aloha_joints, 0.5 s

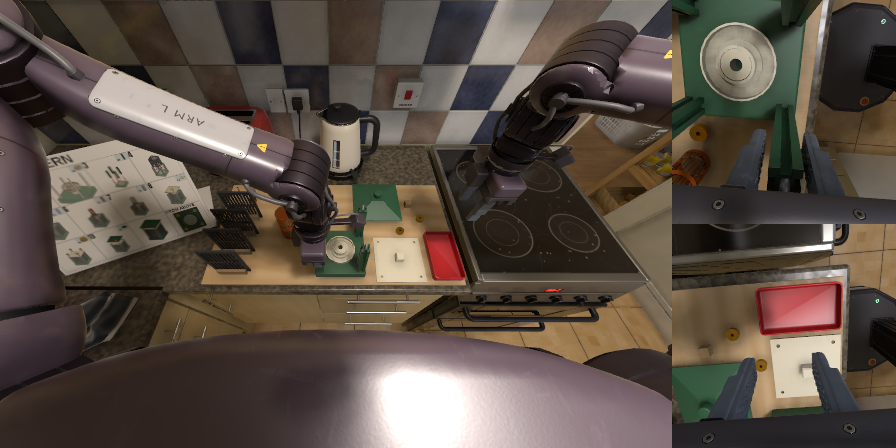R joints 135 58 -131 114 -80 20 49, 433 -301 223, -1 0 -100, -100 -1 1, 48. L joints 116 17 -120 122 -59 10 101, 354 43 126, 0 0 -100, -100 0 0, 31. Torso joints 840. Base. Head 0 57. Camera 125 -2 628, 54 0 -84, 0 -100 0
[2.025, 0.299, -2.089, 2.122, -1.032, 0.181, 1.757, 0.29, 2.360, 1.017, -2.288, 1.987, -1.402, 0.347, 0.849, 0.44, 0.840, 0.000, 0.000, 0.000, 0.001, 0.999]

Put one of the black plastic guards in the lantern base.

[2.049, 0.311, -2.066, 2.134, -1.050, 0.211, 1.762, 0.29, 2.360, 1.017, -2.288, 1.987, -1.402, 0.347, 0.849, 0.44, 0.840, 0.000, 0.000, 0.000, 0.004, 0.998]
